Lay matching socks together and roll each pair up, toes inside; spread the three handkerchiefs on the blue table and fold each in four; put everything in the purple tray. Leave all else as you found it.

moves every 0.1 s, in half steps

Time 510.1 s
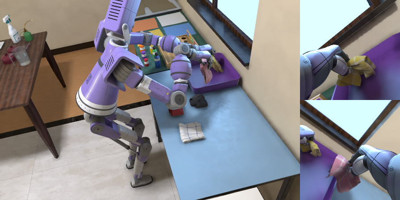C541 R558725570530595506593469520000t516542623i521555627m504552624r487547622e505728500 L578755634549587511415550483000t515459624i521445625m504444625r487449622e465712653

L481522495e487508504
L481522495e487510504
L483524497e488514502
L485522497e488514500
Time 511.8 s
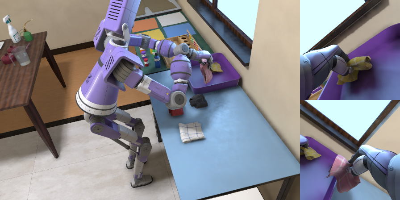C541 R558725570530595506593469520000t516542623i521555627m504552624r487547622e505728500 L571765633548587510415549482000t515459624i521445625m504444625r487449622e460717654

L513466506
L516466507
L518464509
L518466507500500498500e513476506
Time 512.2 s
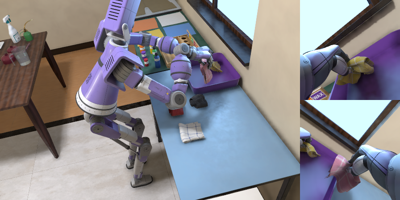C541 R558725570530595506593469520000t516542623i521555627m504552624r487547622e505728500 L574758634548587510415549482000t515459624i521445625m504444625r487449622e462714655

L520464509
L521464513
L522466512
L523470514
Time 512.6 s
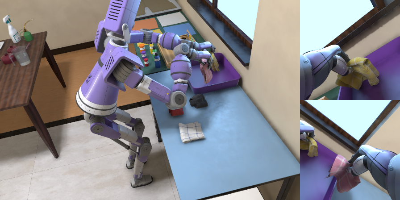C541 R558725570530595506593469520000t516542623i521555627m504552624r487547622e505728500 L579750637549587510415550482000t515459624i521445625m504444625r487449622e465709655

L525474516
L527480515
L529482517
L527488517
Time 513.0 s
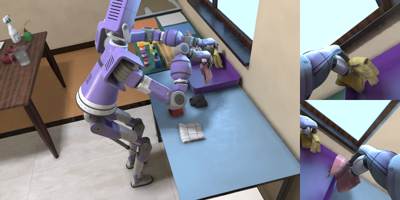C541 R558725570530595506593469520000t516542623i521555627m504552624r487547622e505728500 L585745641549587510415550481000t515459624i521445625m504444625r487449622e468705654

L523492514
L516496509
hold
hold
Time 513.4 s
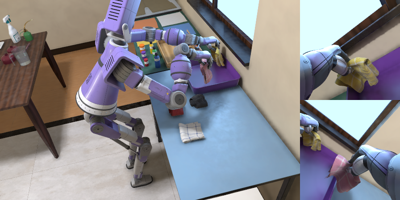C541 R558725570530595506593469520000t516542623i521555627m504552624r487547622e505728500 L587745642549587510415550482000t515459624i521445625m504444625r487449622e471704652

hold
hold
hold
hold
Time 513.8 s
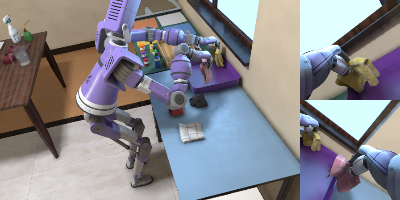C541 R558725570530595506593469520000t516542623i521555627m504552624r487547622e505728500 L587745642549587510415550482000t515459624i521445625m504444625r487449622e471704652

hold
hold
hold
hold
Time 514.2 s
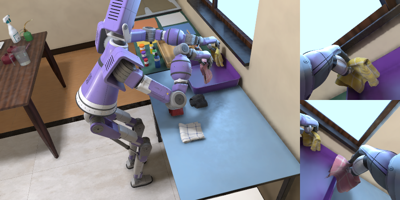C541 R558725570530595506593469520000t516542623i521555627m504552624r487547622e505728500 L587745642549587510415550482000t515459624i521445625m504444625r487449622e471704652

hold
hold
hold
hold
hold
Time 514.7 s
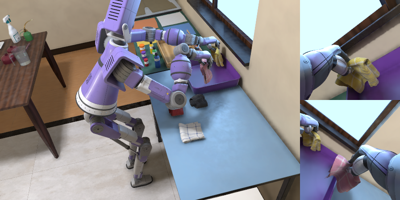C541 R558725570530595506593469520000t516542623i521555627m504552624r487547622e505728500 L587745642549587510415550482000t515459624i521445625m504444625r487449622e471704652

hold
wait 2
L500504500
L500508500
L500514498500502500500
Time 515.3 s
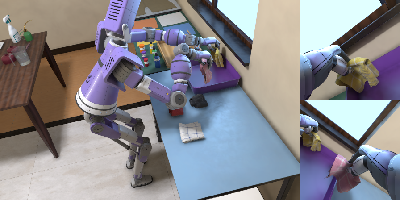C541 R558725570530595506593469520000t516542623i521555627m504552624r487547622e505728500 L587746642549587510415550482000t515459624i521445625m504444625r487449622e471705652

L499518496
L497520494
L497516492502500500500
L498514486
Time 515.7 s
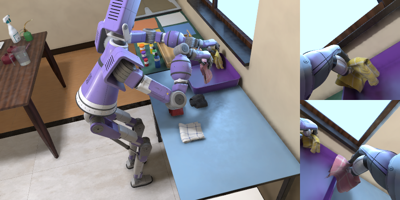C541 R558725570530595506593469520000t516542623i521555627m504552624r487547622e505728500 L587749641549587510415550483000t515459624i521445625m504444625r487449622e471707651

L499512482
L496512480
L494510479
L492510479e500502498
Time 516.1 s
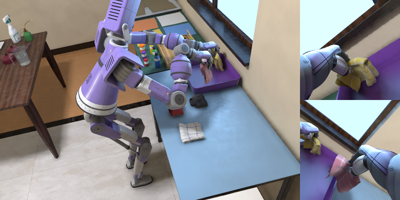C541 R558725570530595506593469520000t516542623i521555627m504552624r487547622e505728500 L586752637549587511415550483000t515459624i521445625m504444625r487449622e471709649

L493510481e500502498
L491510483
L487510482
L487508484
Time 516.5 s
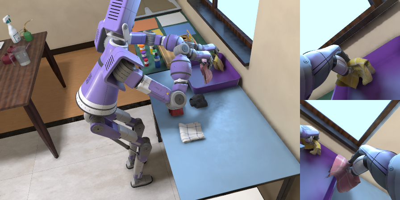C541 R558725570530595506593469520000t516542623i521555627m504552624r487547622e505728500 L584753634549587511415550483000t515459624i521445625m504444625r487449622e470710649

L485510486
L486512488
L484514491
L484512493
